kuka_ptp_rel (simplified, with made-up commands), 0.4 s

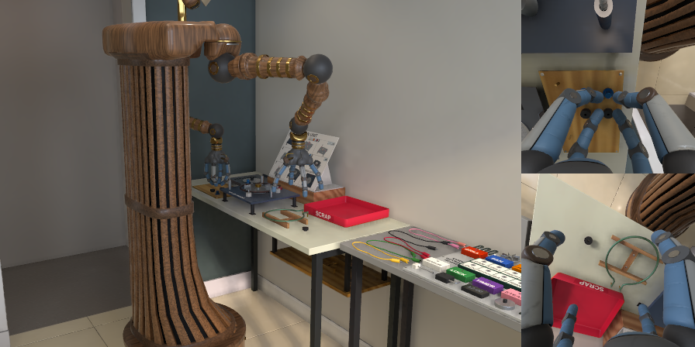R joints 77 94 -136 134 57 -56 1, 378 -386 179, 0 0 -100, 42 91 0, 195, tips 0 -109 179, 110 0 179, 0 110 179, -110 0 179. L joints 80 62 -133 127 41 -78 102, 381 271 76, 0 0 -100, -78 -63 0, 32, tips 0 26 179, 25 0 179, 0 -26 179, -26 0 179. Torso joints 552. Base. Camera -1232 -2184 789, 60 77 -22, 79 -61 0

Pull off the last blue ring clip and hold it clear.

R: PTP_REL {A1 -0.06, A2 0.04, A3 0.06, A4 -0.08, A5 0.19, A6 0.03, A7 -0.10}
L: PTP_REL {A1 -4.53, A2 1.10, A3 8.68, A4 6.37, A5 6.38, A6 -8.32, A7 4.18}
L: GRIP(31.7)
